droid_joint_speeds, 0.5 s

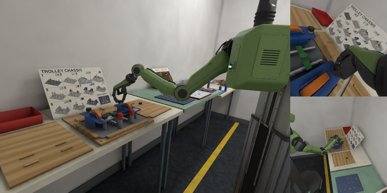R joints 39 2 79 -81 3, 676 -177 97, 0 0 -100, 100 -6 0, 19, tips 15 30 124, 24 64 125, 6 63 125, -10 42 56. Torso joints 737. Base. Camera 400 730 383, 13 -96 -26, -99 -15 6

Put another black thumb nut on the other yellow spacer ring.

[-0.01, 0.00, -0.01, 0.02, 0.00, 0.85, -0.004, -0.035, 0.009, 0.003, 0.016, 0.006, 0.000, 0.011, 0.005, 0.000, 0.000, 0.000, 0.000, 0.000, 0.000, 0.000]
